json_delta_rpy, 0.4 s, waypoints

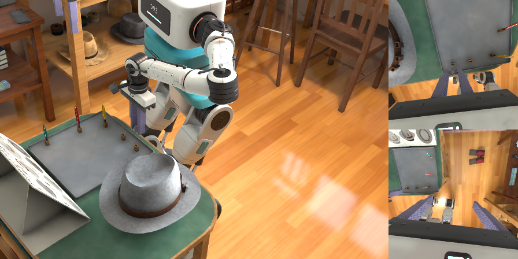R 417 -143 356, 0 0 -100, 0 -100 0, 128. L 340 227 109, 1 -1 -100, 14 -99 1, 28. Base. Camera 910 1291 1164, -46 -60 -66, -83 56 7

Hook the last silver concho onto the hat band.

{"right": {"position": {"x": 0.1, "y": -0.1, "z": 0.2}, "rotation": {"roll": -0.1, "pitch": 0.0, "yaw": 0.0}}, "left": {"position": {"x": -19.4, "y": 148.5, "z": 35.9}, "rotation": {"roll": 0.7, "pitch": 0.4, "yaw": -5.1}, "grip": 0.00}, "base": {"forward": -0.1, "left": -0.1, "turn_left": 0.0}}
